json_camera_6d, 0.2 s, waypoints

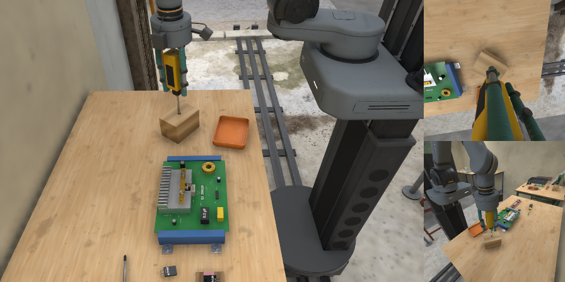R -98 -158 885, 1 73 68, -59 -54 60, 51. Base. Camera 657, 0 -73 -69
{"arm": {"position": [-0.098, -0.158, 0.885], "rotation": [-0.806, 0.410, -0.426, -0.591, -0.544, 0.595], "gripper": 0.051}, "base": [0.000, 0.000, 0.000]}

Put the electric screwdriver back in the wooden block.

{"arm": {"position": [-0.098, -0.140, 0.902], "rotation": [-0.806, 0.408, -0.428, -0.592, -0.544, 0.595], "gripper": 0.042}, "base": [0.000, 0.000, 0.000]}
